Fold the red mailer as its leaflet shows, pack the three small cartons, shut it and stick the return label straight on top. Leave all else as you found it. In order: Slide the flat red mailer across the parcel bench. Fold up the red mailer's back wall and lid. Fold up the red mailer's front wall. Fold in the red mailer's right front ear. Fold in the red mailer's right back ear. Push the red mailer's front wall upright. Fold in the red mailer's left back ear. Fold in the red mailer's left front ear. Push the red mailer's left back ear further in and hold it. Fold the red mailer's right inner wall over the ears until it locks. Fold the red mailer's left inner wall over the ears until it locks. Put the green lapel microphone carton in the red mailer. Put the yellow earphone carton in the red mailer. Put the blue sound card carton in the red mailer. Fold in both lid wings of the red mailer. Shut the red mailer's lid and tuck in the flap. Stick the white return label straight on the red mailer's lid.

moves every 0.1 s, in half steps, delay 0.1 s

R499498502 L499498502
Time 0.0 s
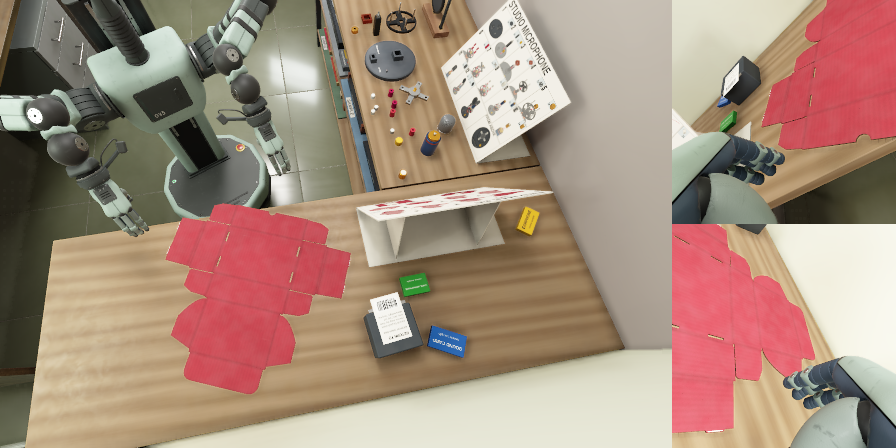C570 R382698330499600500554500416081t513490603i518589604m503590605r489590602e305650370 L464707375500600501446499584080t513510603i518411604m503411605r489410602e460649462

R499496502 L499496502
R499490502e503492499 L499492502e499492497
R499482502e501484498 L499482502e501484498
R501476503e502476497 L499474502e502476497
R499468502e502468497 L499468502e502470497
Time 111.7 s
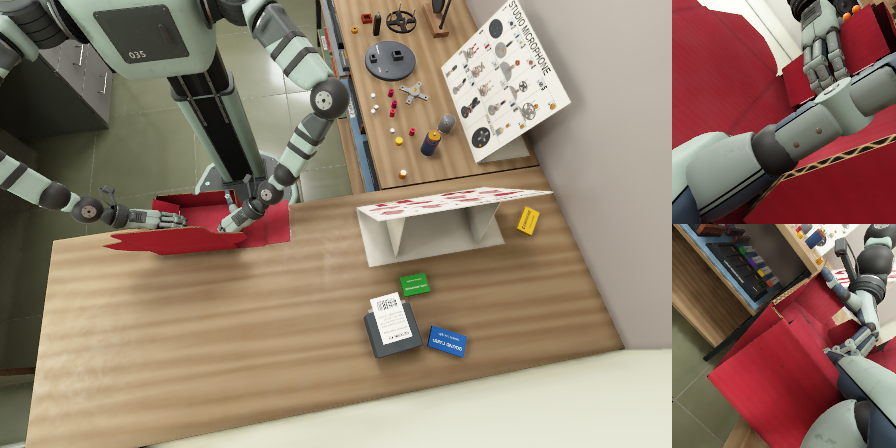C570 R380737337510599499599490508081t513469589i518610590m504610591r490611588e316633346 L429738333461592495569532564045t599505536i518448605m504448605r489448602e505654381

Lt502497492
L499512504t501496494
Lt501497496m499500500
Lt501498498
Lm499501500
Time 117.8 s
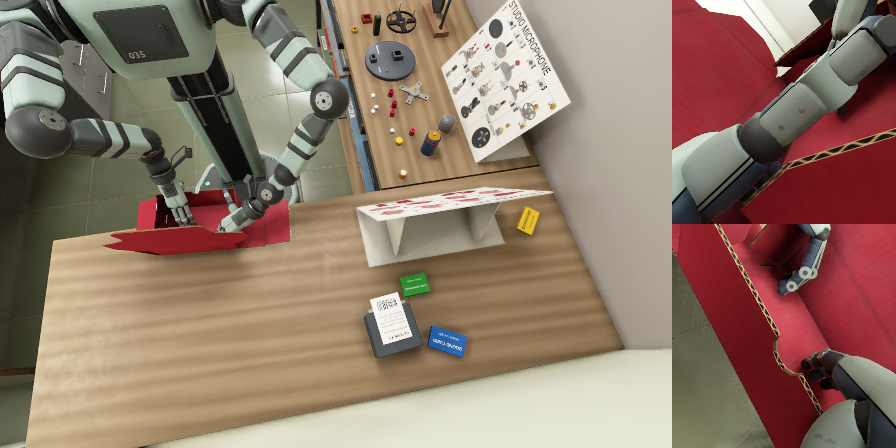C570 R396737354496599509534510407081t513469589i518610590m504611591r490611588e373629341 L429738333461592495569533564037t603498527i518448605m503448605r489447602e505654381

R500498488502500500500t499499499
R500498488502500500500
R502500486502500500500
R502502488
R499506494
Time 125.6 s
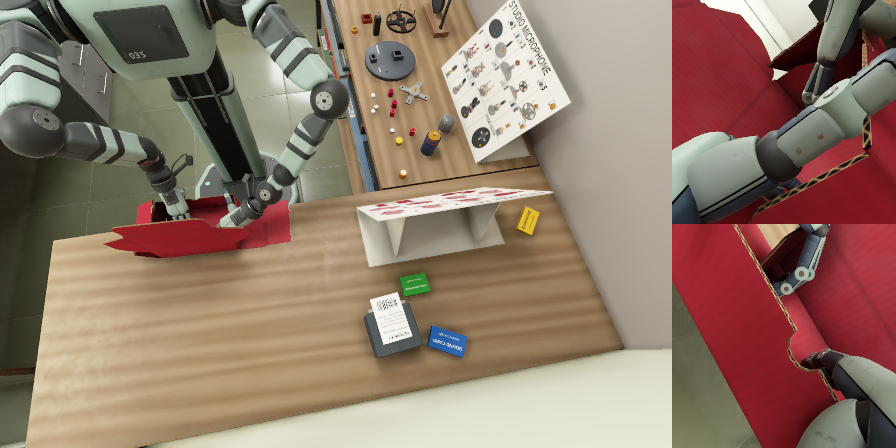C570 R397739349497600509535509407081t512469589i518610590m503611591r490611588e371628340 L428737334460592497569532564042t600503537i518448605m503449605r487446602e505654381

hold
hold
R496502510t501500500i500497503m500493505r500496503
R496496513t502500500i500493506m500492506r500493506
R494490521i500490508m500489508r500490508
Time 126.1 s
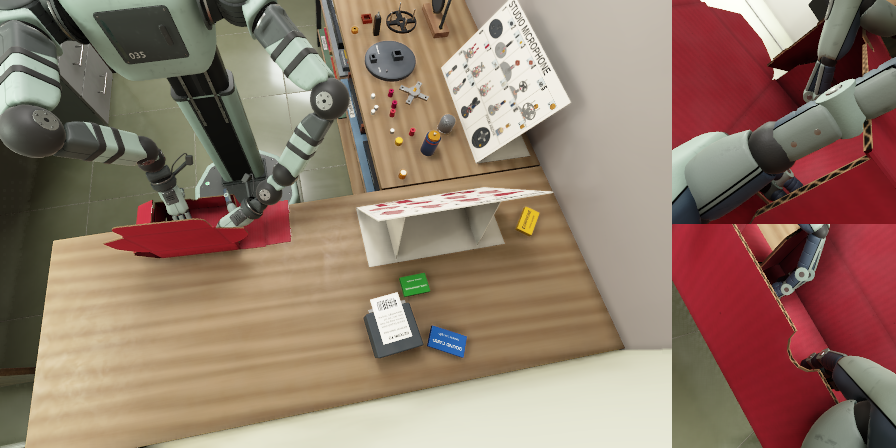C570 R397738349496600509535510407081t511469589i518609591m503610592r490609589e371628340 L428737334460592497569532565045t599506538i518448605m503449605r487446602e505654381

R495486530i500489508m500487509r500489508
R496478534i500489507m500487508r500489507
R496468534i500489507m500488507r500489507
R494446525i500489506m500488505r500489505e506468503
R491424515i500488504m500488503r500488502
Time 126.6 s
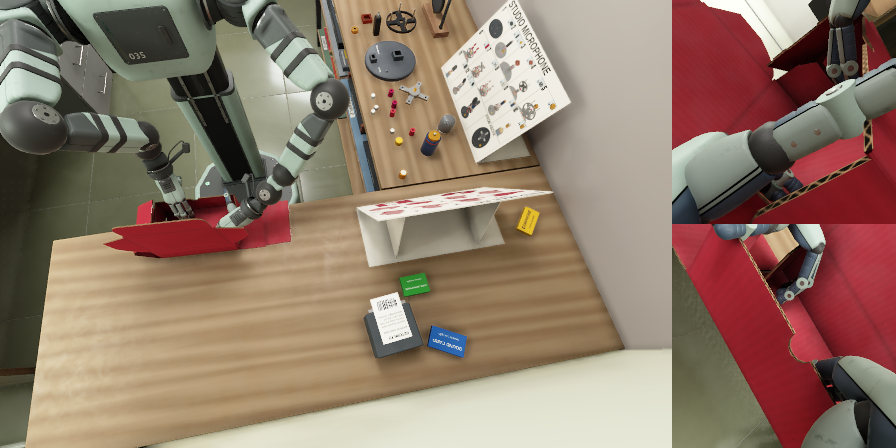C570 R396729357496599512535512407081t513469589i518591603m503591605r490591602e374624341 L428737334460592497569532565045t599506538i518448605m503449605r487446602e505654381

R483410507i500488502m500488501r500488501
R476408500500498500500i500489501m500489500r500489500
R475436492497488495500i500493499m500489500r500489500
R480470485491476490500i500494499m500496500r500496500e370492478
R481488483491474490500i500498500m500496500r500495500e333522480
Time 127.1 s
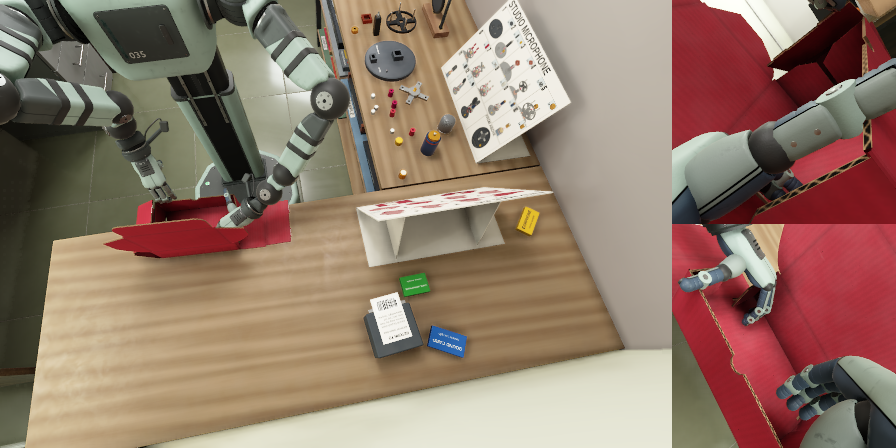C570 R391711357497599510541510409081t513469589i518575606m503575606r490575602e367607341 L428737334460592497569532565045t599506538i518448605m503449605r487446602e505654381

R482492485491476490500i500501500m500500499e320536498
R486492487491478490500t500508506i500495500m500496499e316548522
R488490486491478492500t500501501i500501500m500499500r500499500e322560547 L503516505498500500500
R487488484491476492500t500503503i500498499m500499500
R485488481489474490500t500504503
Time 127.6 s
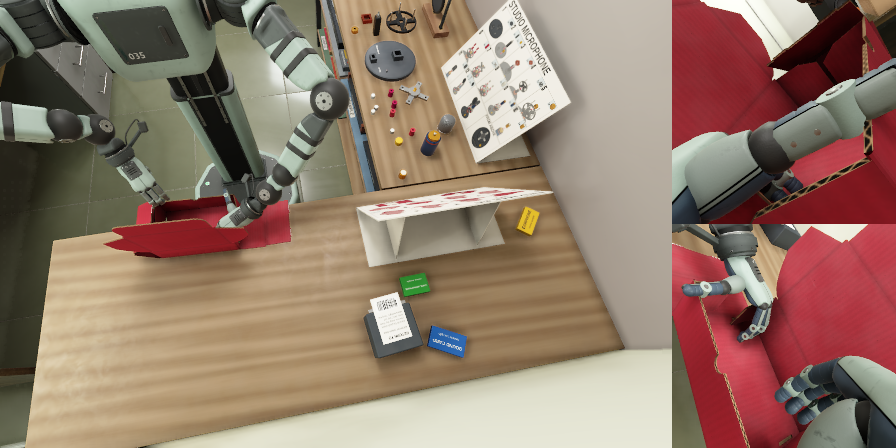C570 R387708351505600501561498421081t513472592i518573606m503572605r490572602e313620347 L428737334461592497569532565045t599506538i518448605m503449605r487446602e505654381

R484488477488472490500t500508507i500499500
R482486475486468487500t500508505
R482486477486468487500t500509505
R479488478486470486500t500509505
R479492478488470486500t500509505
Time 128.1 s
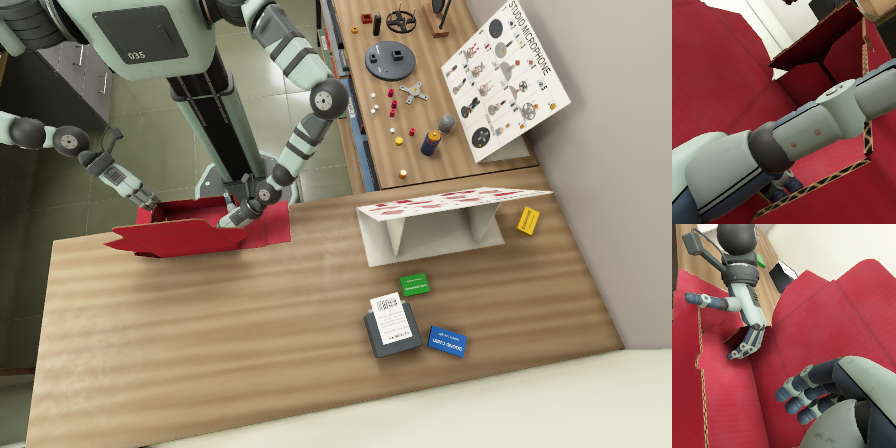C570 R382705345518598492579481442075t513484601i518572606m503572605r490572602e291626366 L428737334461592497569532565045t599506538i518448605m503449605r487446602e505654381

R477496478489468484500
R477498480489470482500t500507502
R477500482489472482500t500509501
R474506484491472480500t500511501
R472510485493472479500t500511500
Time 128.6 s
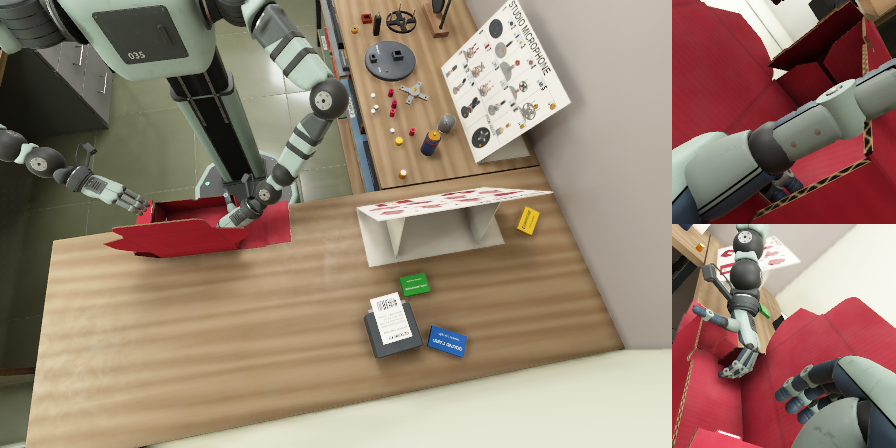C570 R377704339534593489587464465064t513496604i518572606m503572605r490572602e286627375 L428737334461592497569532565045t599506538i518448605m503449605r487446602e505654381

R470514485494474477500t500506501i500498500m500499500
R468518486494476475500t501515500i500490499m500495499
R467520488494476473500t500502500i500500499m500500501
R467522488494476473500t500502500i500503500m500501501
R469524489496478475500m500503500
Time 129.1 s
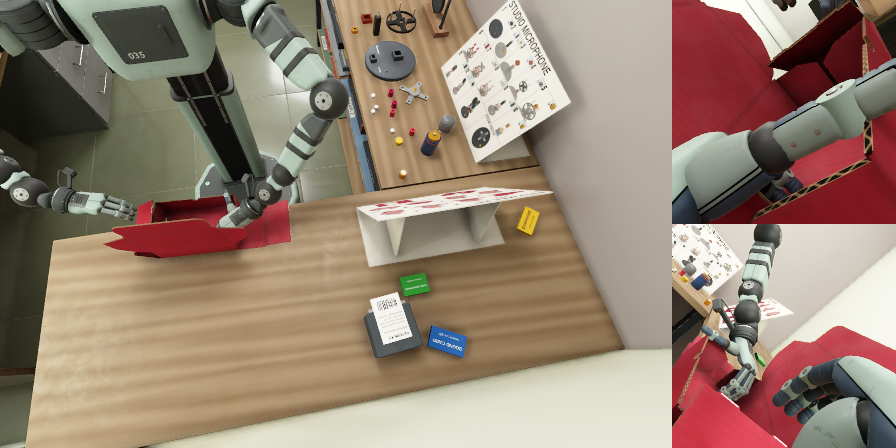C570 R368708335557582495581443488047t513509605i518568605m503570605r490572602e287631373 L428737334461592497569532565045t599506538i518448605m503449605r487446602e505654381

R469524489496478473500t500499500
R469524489496476473500
R479528492495480479500
R510536500498490489500
R530534503
